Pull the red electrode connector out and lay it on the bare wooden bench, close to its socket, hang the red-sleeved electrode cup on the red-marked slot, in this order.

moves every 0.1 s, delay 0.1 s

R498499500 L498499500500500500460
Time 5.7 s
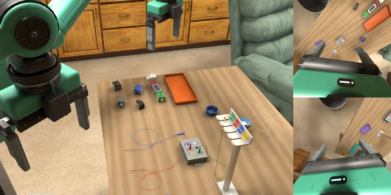C537 R461590332500600500565500576110e385551280 L512600445500600500565500576110e454563516

L499504498500498498460
L501512496499496496460
L503523493498493493460
L505532490498490491465
L506539488497488489500
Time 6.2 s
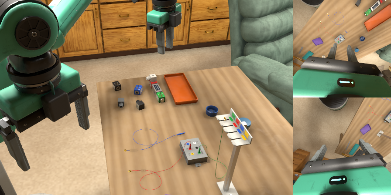C537 R461590332500600500565500576110e385551280 L514610443509600498557496582020e453566518

L506541487497487488500
L506542486497487487500
L507543486497487487500
L508542486497487488500
L508543486497487488500
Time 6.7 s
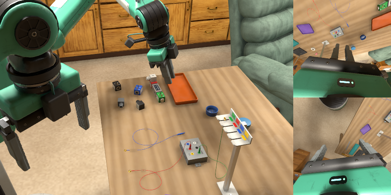C537 R461590332500600500565500576110e385551280 L518634435532595498533491594020e457569517

L508543486497487487500
L508543487496487487500
L508543486496486487500
L507543486497486487500
L508543487497486487500
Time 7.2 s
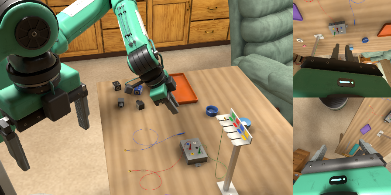C537 R461590332500600500565500576110e385551280 L523658428552585503507492599020e472587513

L507543487497486487500
L507541488497487488500
L507539489498488488500
L505532491499490490500
L502524492499492493500
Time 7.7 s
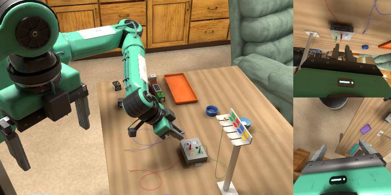C537 R461590332500600500565500576110e385551280 L528680421567573513483498599020e480628506

L501513496499495496500
L500505498
hold
hold
hold
hold
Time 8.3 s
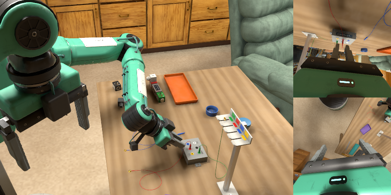C537 R461590332500600500565500576110e385551280 L528684420569571515479500598020e480634503

hold
L498497501
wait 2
L500500500500500499500
L506506503
L512512505
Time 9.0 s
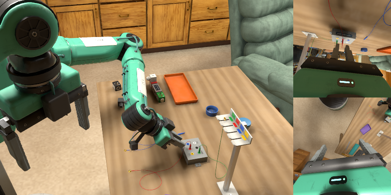C537 R461590332500600500565500576110e385551280 L529684420569571515479500598020e480634504

L513513505
L511511504
L509509503
L507507502
L503504501
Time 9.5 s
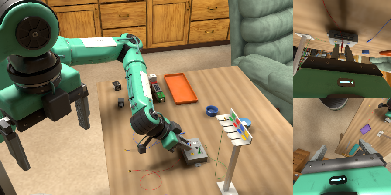C537 R461590332500600500565500576110e385551280 L536691423569571515479500598020e479635504

hold
hold
L499498500500501500480
hold
hold
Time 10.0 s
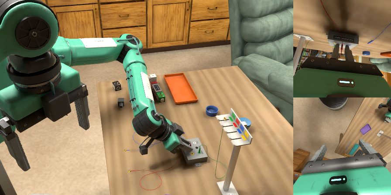C537 R461590332500600500565500576110e385551280 L536692423569571514480500598005e479635504

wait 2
L499496500
L499492500
L498488500
L498486500
L498486500
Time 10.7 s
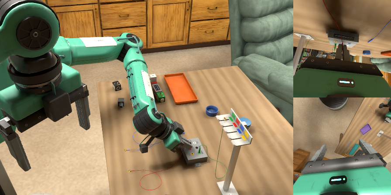C537 R461590332500600500565500576110e385551280 L536689423569571514480500598004e479633504

L499485500
L499489500
hold
hold
hold
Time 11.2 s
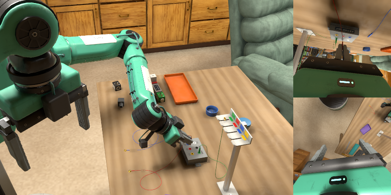C537 R461590332500600500565500576110e385551280 L536684423569571514480500598004e480631505

L497499500498497501500
L495499499495495503500
L494499498491493505500
L492499498489491507500
L491499498488490508500
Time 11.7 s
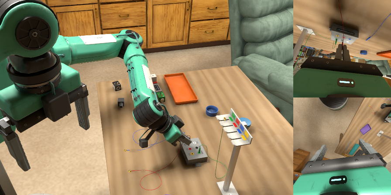C537 R461590332500600500565500576110e385551280 L534684422562577513469509595004e479630505

L491499498487489508500
L491499498486489508500
L491499498487489509500e500485505
L491498498487489509500e500483505
L491498498487489508500
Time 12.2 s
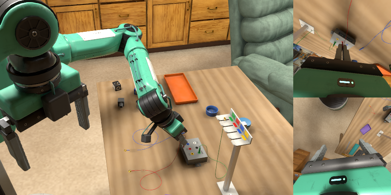C537 R461590332500600500565500576110e385551280 L530684421547588504447525581004e479623507

L491500498487489508500
L492500499486490508500
L492500499486490508500
L492501499487489509500
L493502498487489509500
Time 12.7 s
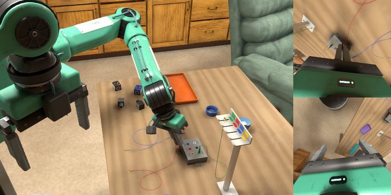C537 R461590332500600500565500576110e385551280 L526685420533594489428533561004e478607510

L493502498486490508500
L493503499486489508500
L493503500487489508500
L493504500487490508500
L493505499487490508500
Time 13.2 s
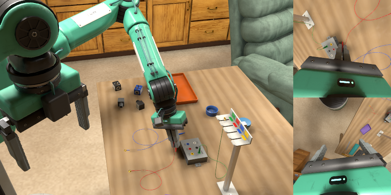C537 R461590332500600500565500576110e385551280 L523687419523593472412532536004e477592510

L494506499487489509500
L494505500487489509500
L493506499486490508500
L493506499487490508500
L494506500487489509500
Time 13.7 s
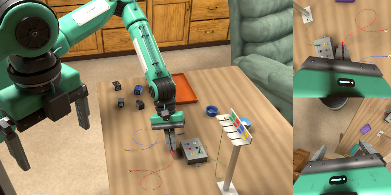C537 R461590332500600500565500576110e385551280 L520691419516587453403523509004e475587510

L495506500487489509500
L497507499486490508500
L500509500486490508500
L503509501488491508500
L505508500490492507500
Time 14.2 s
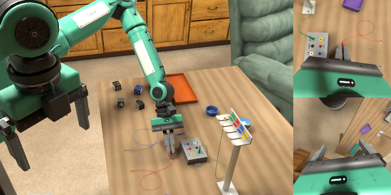C537 R461590332500600500565500576110e385551280 L521696420514575436401506486004e473594514

L504506500493494504500
L502506500495496502500
L501506501
L501505500
L500503500
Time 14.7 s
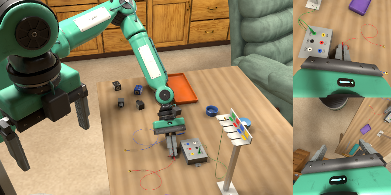C537 R461590332500600500565500576110e385551280 L523699420515571431402501479004e473599514

hold
hold
L500501501
L500499501501500500510
L500499501501500500509
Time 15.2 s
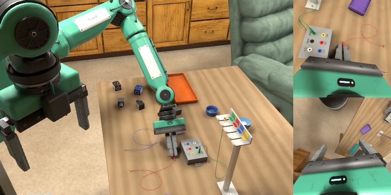C537 R461591332500600500565500576110e385551280 L523699420515571431402500479014e473599514

hold
L498499500
L498497501
L497490506
L496482512
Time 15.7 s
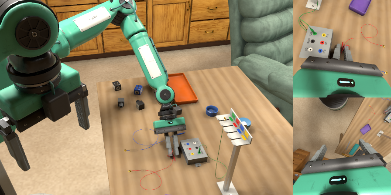C537 R461591332500600500565500576110e385551280 L523698421515571431402500479013e472597515

L493476514501504498500
L490476511503508497500
L488484504505512496500
L488492496507515495500
L488496493508517495500
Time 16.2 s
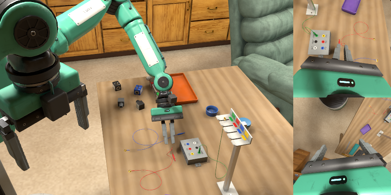C537 R461590332500600500565500576110e385551280 L518689425508575435400507496013e469587516

L488496492508517495500
L488495492507516495500
L488495493507516495500
L488496493507517494500
L488496492507517494500
